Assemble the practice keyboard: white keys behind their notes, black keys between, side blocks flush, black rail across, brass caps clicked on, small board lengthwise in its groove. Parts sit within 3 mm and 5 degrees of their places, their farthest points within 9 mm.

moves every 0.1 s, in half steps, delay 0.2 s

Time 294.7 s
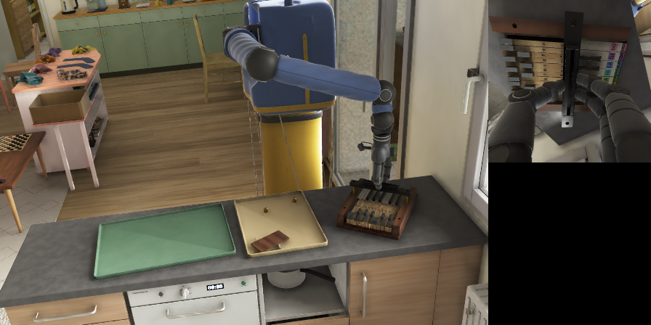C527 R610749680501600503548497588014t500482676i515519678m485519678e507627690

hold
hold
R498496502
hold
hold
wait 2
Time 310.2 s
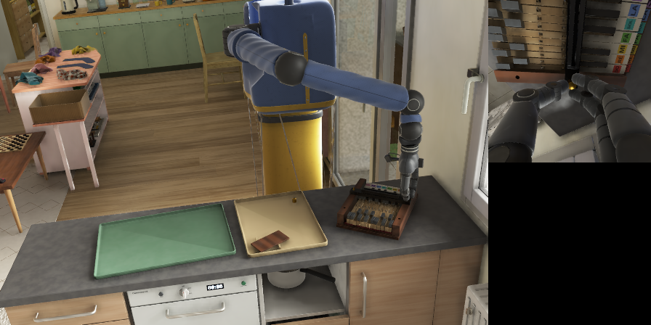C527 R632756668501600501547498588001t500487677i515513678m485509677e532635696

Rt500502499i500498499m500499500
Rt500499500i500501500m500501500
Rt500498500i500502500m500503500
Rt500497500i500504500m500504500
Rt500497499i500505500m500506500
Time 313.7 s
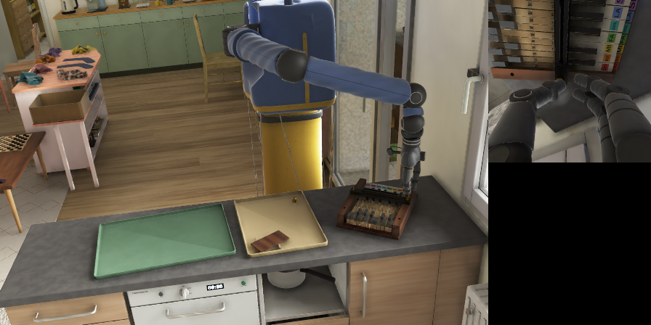C527 R635752673501600501547499588013t500481678i515517678m485517678e534633697

R486508483t500506497
R494520497t500507496
R498520502
R500516504
R500508502t500501500
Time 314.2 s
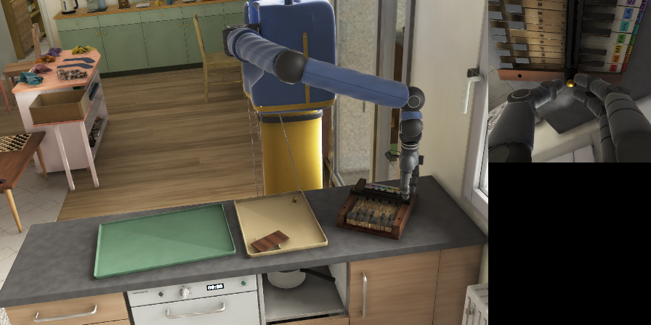C527 R632754668501600502547497588016t500478678i515517678m485517678e532633696

hold
hold
Rt500504500i500497500m500496500
Rt500505500i500496500m500495500
Rt500506500i500496500m500495500
Rt500503500i500496500m500495500
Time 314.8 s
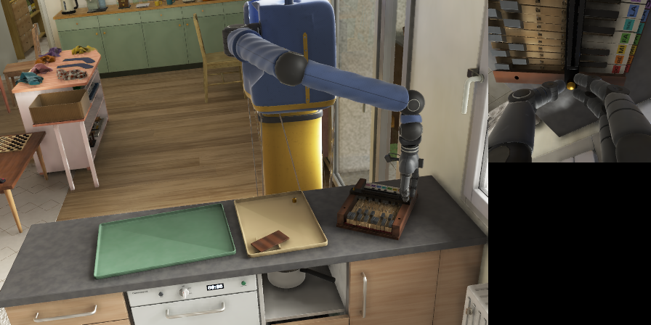C527 R632756668501600502547498588013t500481677i515517678m485517678e532635696

Rt500500499i500496501m500499500
Ri500496500
Rt500505498i500499499m500497498
hold
Rt500506499i500501499m500497499
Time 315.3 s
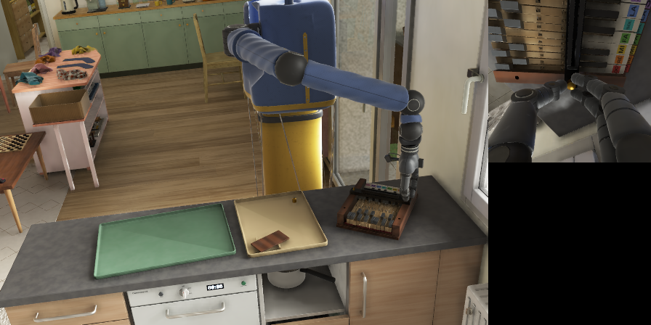C527 R632756668501600502547498588006t500484677i515512679m485513679e532635696

R500494504i500499499
R500492504t500504499
R500492504
R500492502
R500494502
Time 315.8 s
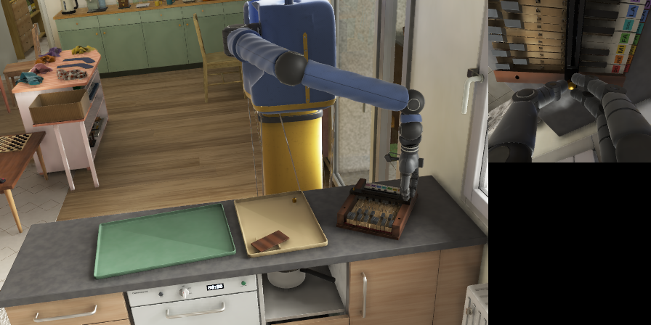C527 R632756668501600502547498588004t500486677i515513678m485512678e532635696

hold
hold
hold
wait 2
R500490504t500504498m500498499
R500484504i500498500
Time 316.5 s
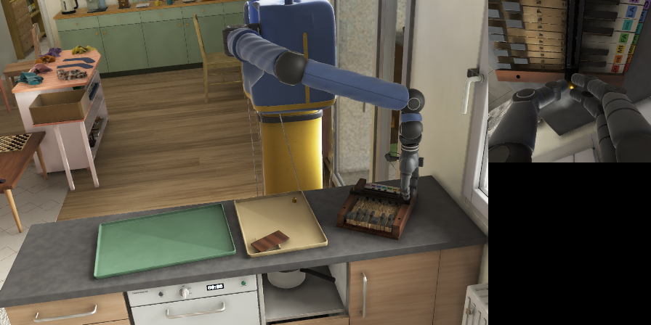C527 R633755668501600502547498588002t500486677i515512677m485511678e532634696

R498494504t500504498m500498499
R498508502t500503499
R500514502i500498499m500498499
R500512502i500499499m500499500
hold
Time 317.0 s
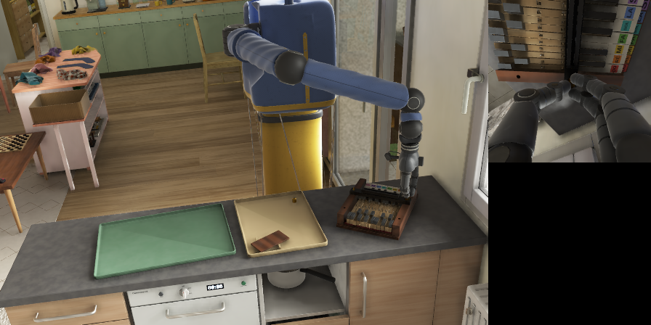C527 R632755668501600502547498588000t500491674i515510677m485509677e532634696

hold
hold
Rt500497502i500502501m500502501
Rt500492502i500506501m500506501
Rt500489503i500508502m500509502
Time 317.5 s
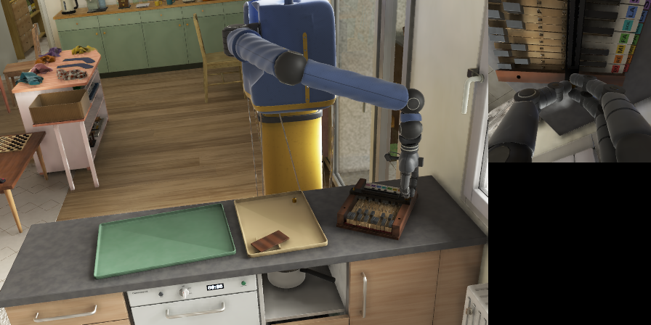C527 R632755668501600502548498588000t500492674i515509676m485508677e532634696

Rt500490502m500509501
Rt500493502m500507501
Rm500502500
Rt500499500
Rt500501500
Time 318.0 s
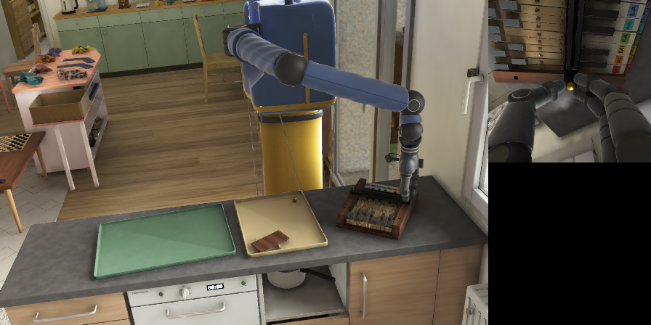C527 R633757668501600502547497588013t500481676i515517678m485518678e532635696

hold
Rt500501500
R500496502
R500486502
R500474504
R505470514
R511476525
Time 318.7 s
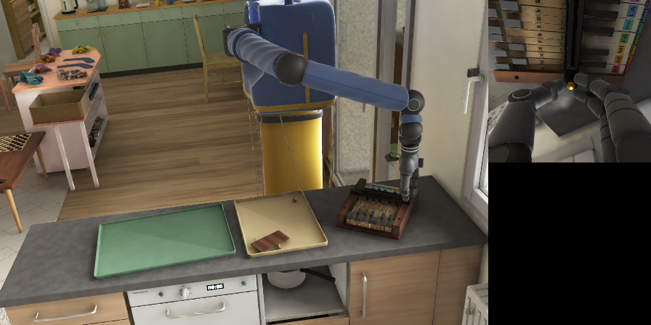C527 R633755668501600502547498588014t500481677i515517678m485518678e532635696

R513488529
R512500523
R507506513
R503506506
R498506502
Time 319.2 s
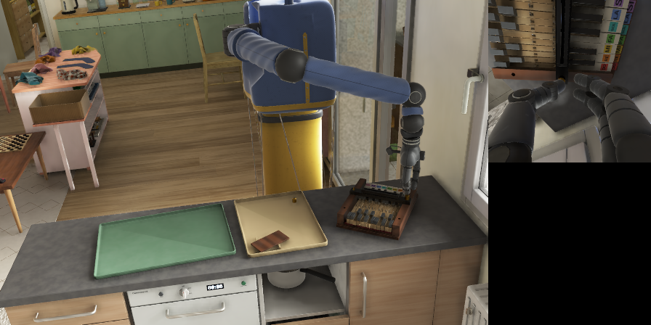C527 R635751673501600502547498588014t500481677i515517678m485518678e533633696

R498506502
R498510502
R500512502
R500514504
R501518506
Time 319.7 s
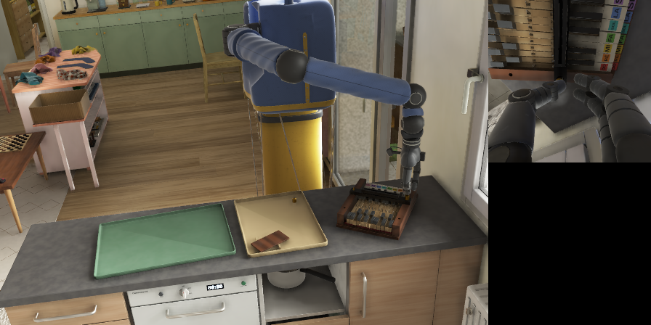C527 R635752673501600502547498588013t500482676i515517678m485518678e533633696

R501520506t500497502
R501522506
R501526506t500495503
R503528508t500494504
R503530508t500492505
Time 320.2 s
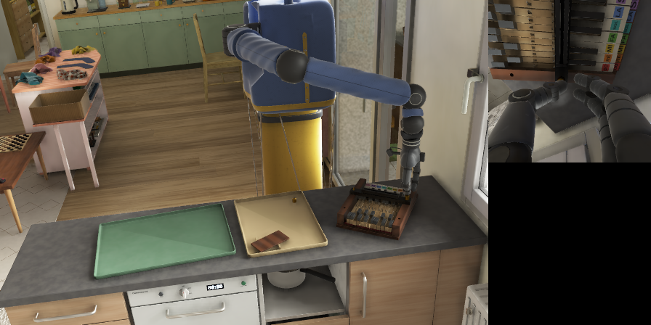C527 R635753673501600501548499588011t500484675i515517678m485518678e534634696

R503532508t500491505
Rt500490506
R503532510t500488506
Rt500487507
Rt500486507
